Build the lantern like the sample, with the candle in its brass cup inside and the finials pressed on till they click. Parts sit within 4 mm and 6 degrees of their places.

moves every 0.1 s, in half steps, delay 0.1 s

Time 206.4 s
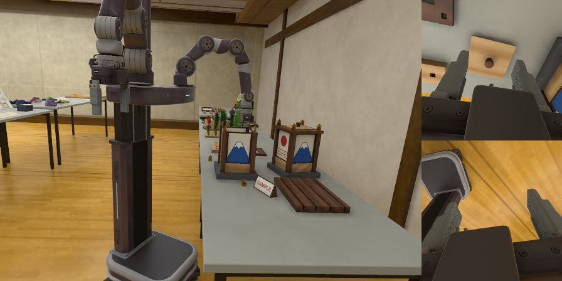C512 R426529440500600501456501410094e423418484 L552579626499600499503499400062e529456623

L541556578
L540556576
L539554572
L531544561
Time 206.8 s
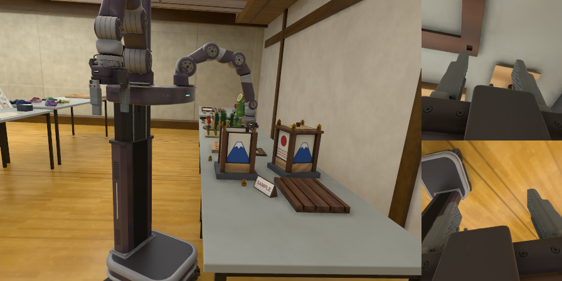C512 R426529440500600501456501410094e423418484 L561591642499600499503499400062e533471635

L521532545
L509516524
L502504508502502499500
hold
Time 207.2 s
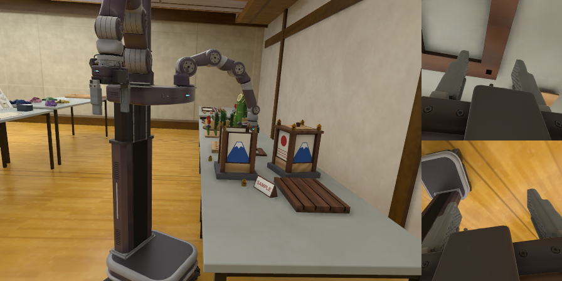C512 R426529441500600501456501410094e423418484 L566599652499600499503499400062e533481640

hold
hold
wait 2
L497498499
hold
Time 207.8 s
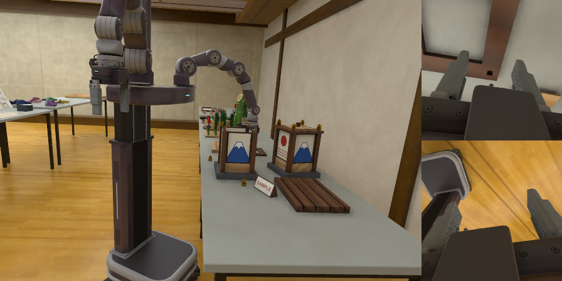C512 R426529441500600501456501410094e423418484 L566599652500600500502500400062e533481640

hold
hold
L511514499
L524532495
Re500502500 L524542495e513550494
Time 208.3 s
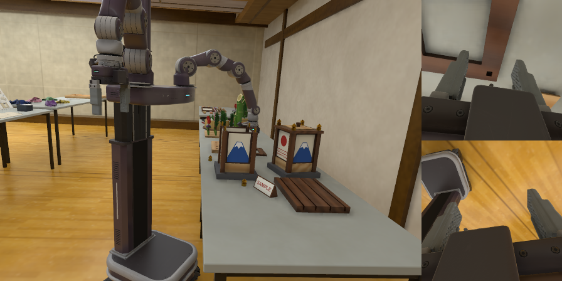C512 R426529440500600501456501410094e423418484 L567600652500600500502500400062e534483640

L518544496
L510542498
L502534499
L498520501501498497500
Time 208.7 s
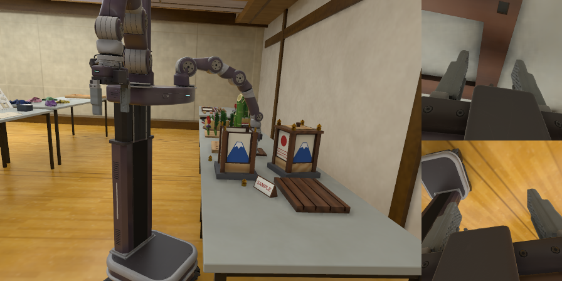C512 R426529441500600501456501410094e423418484 L572610651499600500502500400062e535495638

hold
hold
hold
hold
